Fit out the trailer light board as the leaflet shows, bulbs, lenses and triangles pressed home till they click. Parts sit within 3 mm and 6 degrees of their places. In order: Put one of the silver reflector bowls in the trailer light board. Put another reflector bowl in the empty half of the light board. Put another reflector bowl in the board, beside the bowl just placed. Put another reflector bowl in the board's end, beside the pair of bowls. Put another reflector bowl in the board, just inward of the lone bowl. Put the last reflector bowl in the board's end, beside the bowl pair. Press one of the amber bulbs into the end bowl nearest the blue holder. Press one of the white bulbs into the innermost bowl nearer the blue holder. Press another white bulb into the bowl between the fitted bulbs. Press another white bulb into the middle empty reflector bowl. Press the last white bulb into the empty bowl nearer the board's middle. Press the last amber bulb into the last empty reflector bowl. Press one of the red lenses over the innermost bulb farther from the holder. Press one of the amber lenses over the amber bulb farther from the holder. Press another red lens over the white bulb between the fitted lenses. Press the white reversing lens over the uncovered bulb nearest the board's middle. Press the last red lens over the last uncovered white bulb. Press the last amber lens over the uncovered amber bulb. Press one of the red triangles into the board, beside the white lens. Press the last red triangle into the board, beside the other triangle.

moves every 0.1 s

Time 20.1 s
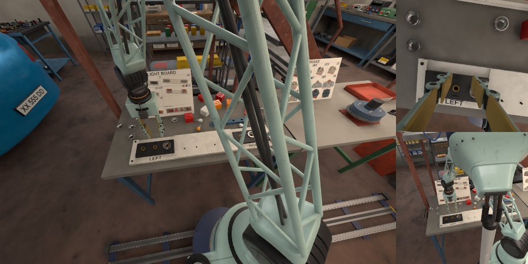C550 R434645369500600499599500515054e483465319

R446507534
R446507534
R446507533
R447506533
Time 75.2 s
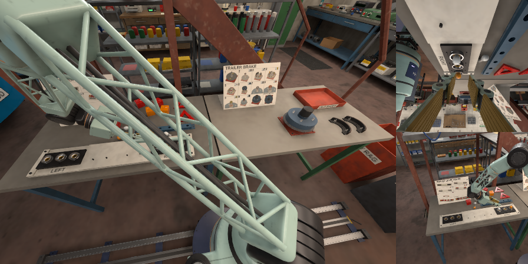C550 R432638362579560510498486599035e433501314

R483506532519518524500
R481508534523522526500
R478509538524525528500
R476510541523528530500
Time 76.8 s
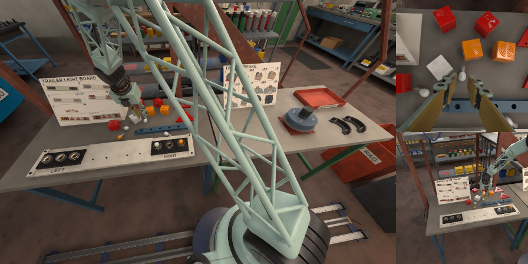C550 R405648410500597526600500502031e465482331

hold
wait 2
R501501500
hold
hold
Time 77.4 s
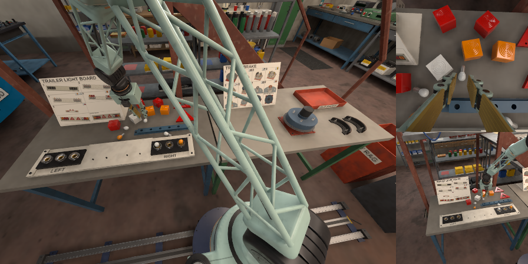C550 R405649410499597526600500502031e465482331

hold
R500505499
R500512499
R500522500
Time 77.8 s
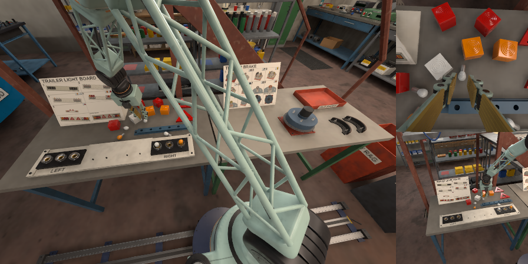C550 R405652410499597526600500502031e464484332

R500527500
R500523500
R500515500
R500508500
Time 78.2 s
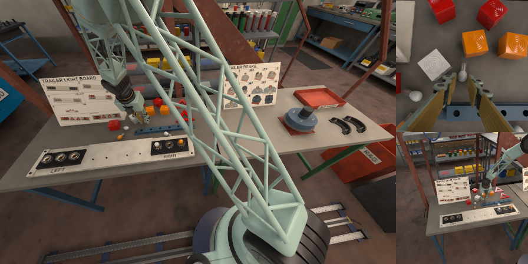C550 R405661410500597526600500502031e461489335

R500504500500500500484
R500501500
R500501500
hold
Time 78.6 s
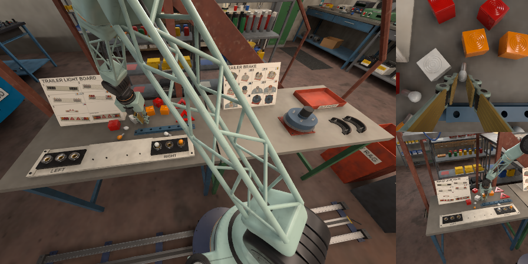C550 R405662410500597526600500502024e460489335

hold
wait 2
R501494498499499499500
R504487495498496497500
R513481486496489490500
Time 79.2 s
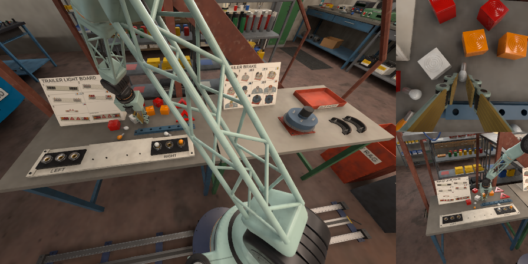C550 R406660409500597525600499504023e461488334

R522481476493481483500
R530483466490474476500
R536484461488468470500
R538485458485466467500
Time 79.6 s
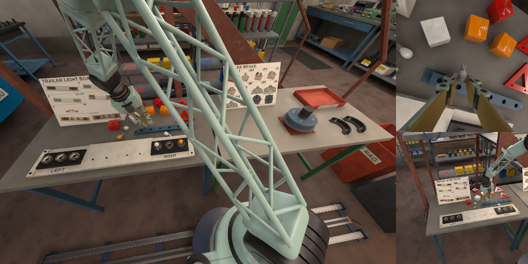C550 R418651395521596518586473543023e461483327

R539485457482467465500
R538485458479468464500
R536485460478470465500
R534486463476474467500
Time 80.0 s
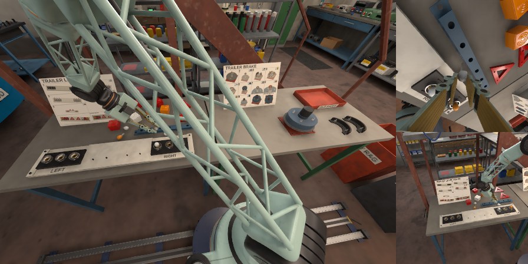C550 R434645377555582513537462585023e451487321

R532488466476477469500
R527490470477481471500
R524492473479485472500
R521500477484488473500
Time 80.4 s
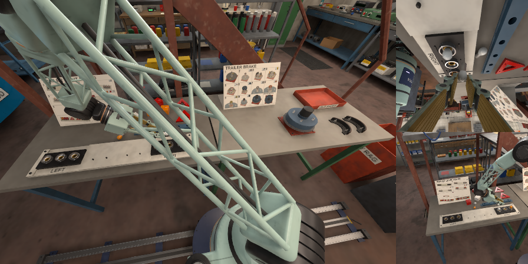C550 R445640366577563511500483599023e440496318

R518510480489491476500
R512516487494495483500
R506517494497498491500
R502511499
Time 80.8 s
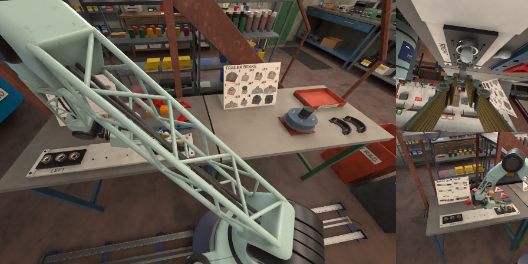C550 R451644358591540513486499599023e428510318

R500504500
hold
hold
hold
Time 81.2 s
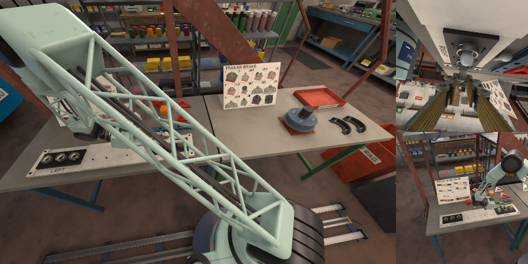C550 R451646358591539513486500599023e427511318

hold
R500501501
R501502501500499499500
R501503501
R500504500
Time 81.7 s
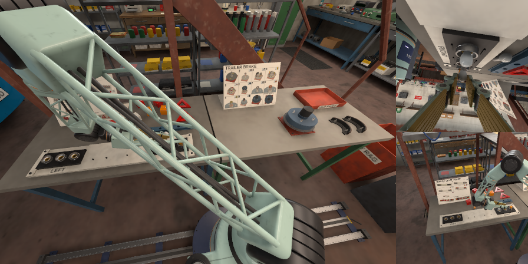C550 R452647359591539514485500599023e427512319

R500505500
R500506500
R500505500
R500505500
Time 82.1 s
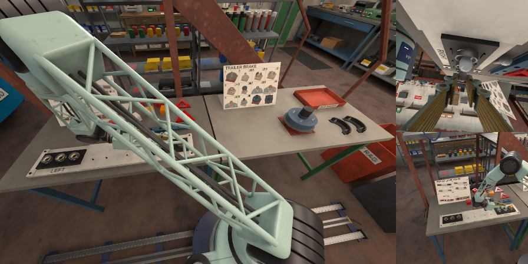C550 R452649359591538514485500599023e426514319

R500505500
R500505500
R500505500
R500506500
